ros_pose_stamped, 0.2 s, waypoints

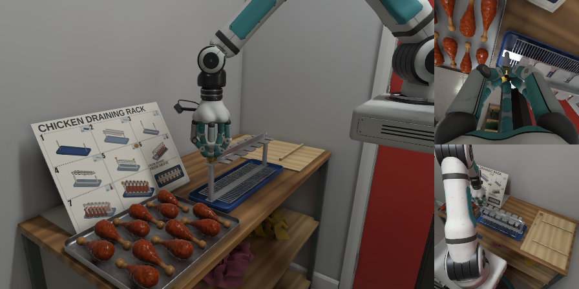R 500 312 949, 0 0 -100, -55 -84 0, 17, tips 0 -16 147, 15 -5 146, 10 14 146, -9 14 146, -16 -6 147. Base. Camera -10 964 1234, 57 -76 -30, -80 -60 2
pose: {position: {x: 0.5003, y: 0.3124, z: 0.9485}, orientation: {x: -0.958, y: 0.286, z: 0.002, w: 0.000}}
gripper: {position: 0.0173}
thumb: {thumb_x: 0.0000, thumb_y: -0.0164, thumb_z: 0.1467}
index: {index_x: 0.0151, index_y: -0.0048, index_z: 0.1462}
middle: {middle_x: 0.0096, middle_y: 0.0137, middle_z: 0.1461}
ring: {ring_x: -0.0092, ring_y: 0.0139, ring_z: 0.1460}
little: {little_x: -0.0158, little_y: -0.0064, little_z: 0.1467}
base: {forward: 0.0000, left: 0.0000, turn_left: 0.000}

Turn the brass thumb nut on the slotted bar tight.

pose: {position: {x: 0.4999, y: 0.3120, z: 0.9435}, orientation: {x: -0.924, y: 0.383, z: 0.000, w: 0.000}}
gripper: {position: 0.0241}
thumb: {thumb_x: 0.0000, thumb_y: -0.0165, thumb_z: 0.1462}
index: {index_x: 0.0158, index_y: -0.0052, index_z: 0.1468}
middle: {middle_x: 0.0100, middle_y: 0.0140, middle_z: 0.1468}
ring: {ring_x: -0.0159, ring_y: 0.0217, ring_z: 0.1509}
little: {little_x: -0.0131, little_y: -0.0061, little_z: 0.1456}
base: {forward: -0.0001, left: 0.0001, turn_left: 0.000}
